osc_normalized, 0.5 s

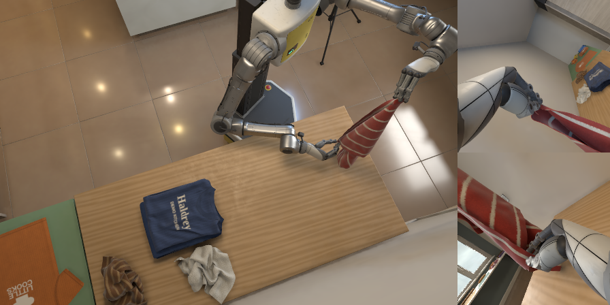R 557 -184 943, 32 94 -10, 95 -32 0, 5, tips 17 39 135, 25 61 136, 6 60 136, -11 60 131. L 615 -151 1441, 24 -67 -71, 35 74 -58, 0, tips 18 -45 133, 27 -51 135, 5 -54 136, -11 -52 132. Base. Camera 555 -959 2459, -22 25 -94, 74 67 0

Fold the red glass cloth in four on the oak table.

[0.000, 0.000, 0.000, 0.000, 0.000, 0.000, 1.00, 0.006, 0.048, -0.004, -0.004, -0.050, -0.008, 0.000, -0.049, 0.001, 0.000, -0.038, 0.001, 0.000, 0.000, 0.000, 0.000, 0.000, 0.000, 1.00, 0.000, 0.000, 0.000, 0.000, 0.000, 0.000, 0.000, 0.000, 0.000, 0.000, 0.000, 0.000, 0.000, 0.000, 0.000]
